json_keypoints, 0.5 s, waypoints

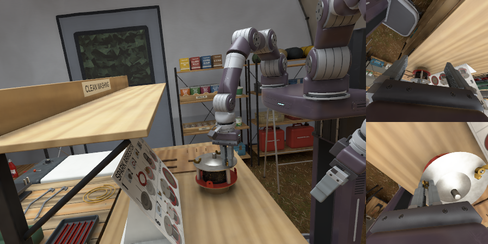R 385 135 917, 0 1 -100, 84 -54 -1, 13. L 212 437 968, 24 -43 -87, 86 50 -1, 94. Base. Camera 554 886 1271, -2 -97 -23, -99 5 -10
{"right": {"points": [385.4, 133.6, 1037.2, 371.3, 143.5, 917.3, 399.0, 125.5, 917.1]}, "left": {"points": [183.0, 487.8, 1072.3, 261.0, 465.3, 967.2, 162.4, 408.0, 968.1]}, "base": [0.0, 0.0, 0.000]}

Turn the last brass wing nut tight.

{"right": {"points": [385.8, 133.2, 1036.7, 356.6, 123.3, 916.7, 415.3, 143.5, 916.8]}, "base": [0.1, -0.1, 0.000]}
